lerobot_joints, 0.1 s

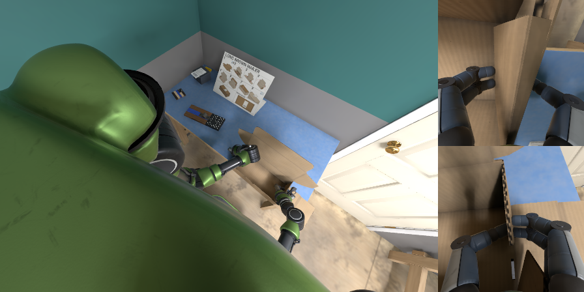R joints 3 -23 96 58 -49 44, 442 -168 878, 67 -4 -74, -5 -100 0, 0, tips 0 -7 127, 12 8 129, -12 8 131. L joints -21 -4 89 -42 -97 -71, 423 177 872, 5 5 -100, 4 100 5, 44, tips 0 29 134, 12 -32 135, -12 -32 136. Torso joints 794. Base. Camera 79 39 1778, 33 28 -90, 64 -77 0
{"right_j1.pos": 2.7, "right_j2.pos": -22.6, "right_j3.pos": 96.5, "right_j4.pos": 57.7, "right_j5.pos": -49.1, "right_j6.pos": 44.2, "right_grip.pos": 0, "right_thumb_x.pos": 0.0, "right_thumb_y.pos": -6.5, "right_thumb_z.pos": 126.6, "right_index_x.pos": 11.5, "right_index_y.pos": 7.8, "right_index_z.pos": 129.2, "right_middle_x.pos": -11.5, "right_middle_y.pos": 7.9, "right_middle_z.pos": 131.0, "left_j1.pos": -21.1, "left_j2.pos": -3.7, "left_j3.pos": 88.6, "left_j4.pos": -41.6, "left_j5.pos": -96.6, "left_j6.pos": -70.9, "left_grip.pos": 35, "left_thumb_x.pos": 0.0, "left_thumb_y.pos": 29.4, "left_thumb_z.pos": 133.9, "left_index_x.pos": 11.5, "left_index_y.pos": -31.6, "left_index_z.pos": 135.1, "left_middle_x.pos": -11.5, "left_middle_y.pos": -31.6, "left_middle_z.pos": 135.6, "t1.pos": 793.9, "forward.pos": 0.0, "left.pos": 0.0, "turn_left.pos": 0.0}

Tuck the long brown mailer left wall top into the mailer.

{"right_j1.pos": 2.8, "right_j2.pos": -22.4, "right_j3.pos": 95.6, "right_j4.pos": 58.1, "right_j5.pos": -49.2, "right_j6.pos": 43.8, "right_grip.pos": 0, "right_thumb_x.pos": 0.0, "right_thumb_y.pos": 5.2, "right_thumb_z.pos": 118.9, "right_index_x.pos": 11.5, "right_index_y.pos": -3.0, "right_index_z.pos": 123.6, "right_middle_x.pos": -11.5, "right_middle_y.pos": -4.8, "right_middle_z.pos": 122.9, "left_j1.pos": -21.1, "left_j2.pos": -3.7, "left_j3.pos": 89.0, "left_j4.pos": -41.7, "left_j5.pos": -96.9, "left_j6.pos": -71.3, "left_grip.pos": 30, "left_thumb_x.pos": 0.0, "left_thumb_y.pos": 26.4, "left_thumb_z.pos": 131.9, "left_index_x.pos": 11.5, "left_index_y.pos": -27.6, "left_index_z.pos": 133.1, "left_middle_x.pos": -11.5, "left_middle_y.pos": -27.6, "left_middle_z.pos": 133.6, "t1.pos": 793.7, "forward.pos": 0.0, "left.pos": -0.2, "turn_left.pos": 0.0}
